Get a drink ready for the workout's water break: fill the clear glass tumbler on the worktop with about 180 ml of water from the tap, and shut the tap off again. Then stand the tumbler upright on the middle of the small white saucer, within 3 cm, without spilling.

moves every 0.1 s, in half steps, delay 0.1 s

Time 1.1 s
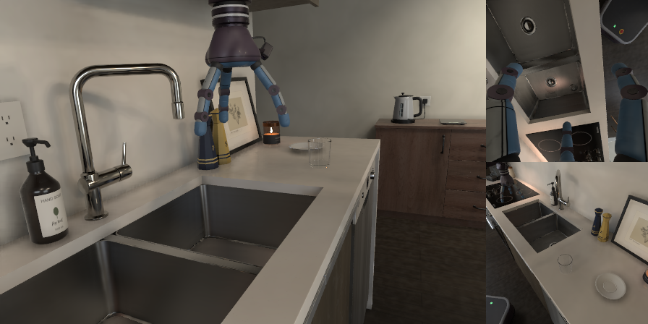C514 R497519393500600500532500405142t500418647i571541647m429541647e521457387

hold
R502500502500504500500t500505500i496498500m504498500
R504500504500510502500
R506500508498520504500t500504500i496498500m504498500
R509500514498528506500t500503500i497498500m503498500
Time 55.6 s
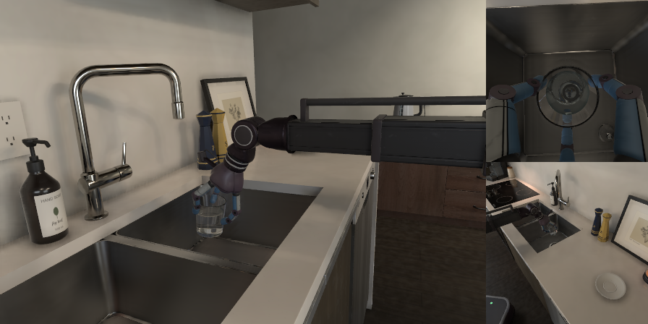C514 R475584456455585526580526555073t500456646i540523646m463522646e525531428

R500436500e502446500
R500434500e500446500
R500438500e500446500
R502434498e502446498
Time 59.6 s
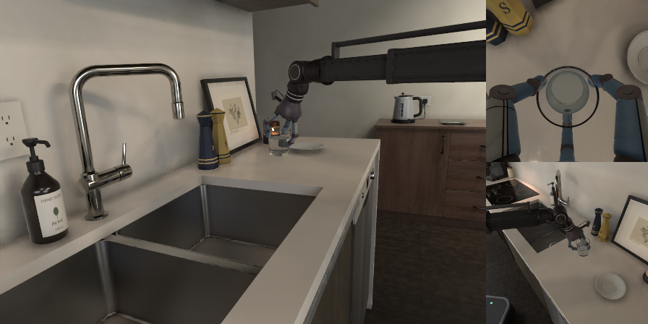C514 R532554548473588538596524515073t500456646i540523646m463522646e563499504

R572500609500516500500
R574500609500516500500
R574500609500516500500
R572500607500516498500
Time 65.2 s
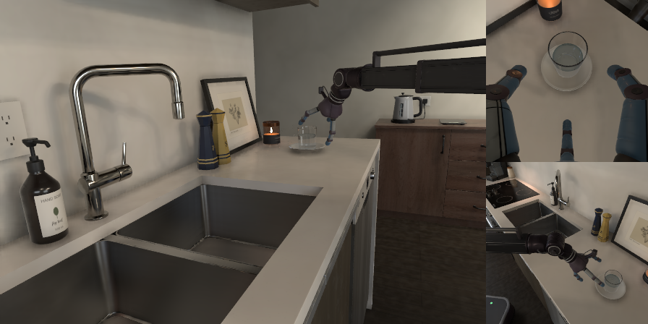C514 R574552574476574563594534497135t500424647i565537646m435538647e598507513

R522474441516500507500
R518480455512500504500
R511486470508500504500
R507492484
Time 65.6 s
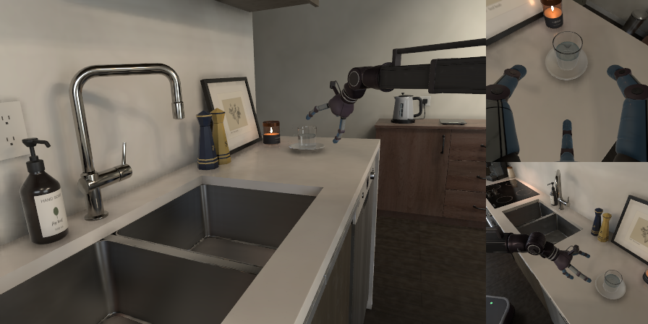C514 R578547563473566570593538501135t500424647i565537646m435538647e605507497

hold
hold
hold
hold
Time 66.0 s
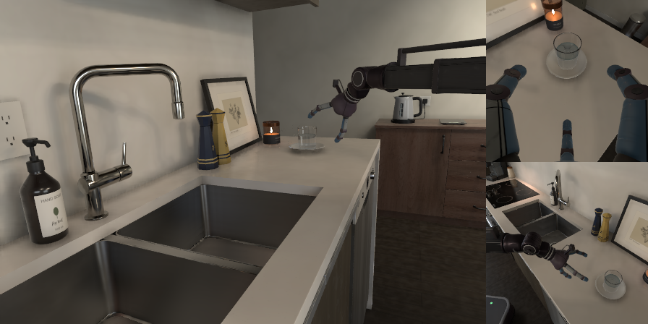C514 R579546561472564572592539502135t500424647i565537646m435538647e606507494

hold
hold
hold
hold
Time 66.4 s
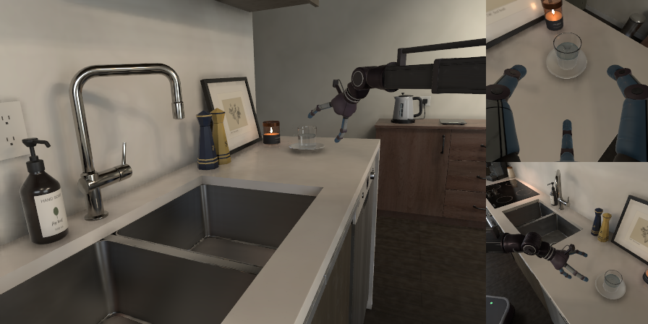C514 R579546561472564572592539502135t500424647i565537646m435538647e606507494

hold
hold
hold
hold
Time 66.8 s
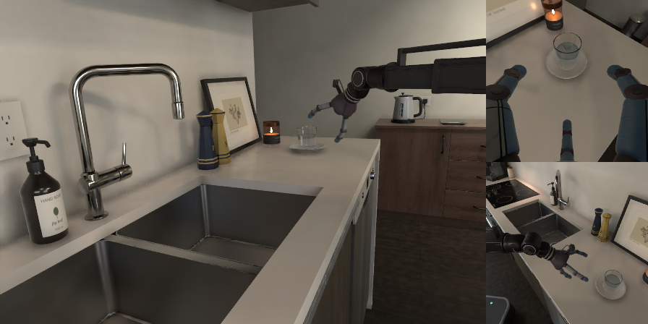C514 R579546561472564572592539502135t500424647i565537646m435538647e606507494

done
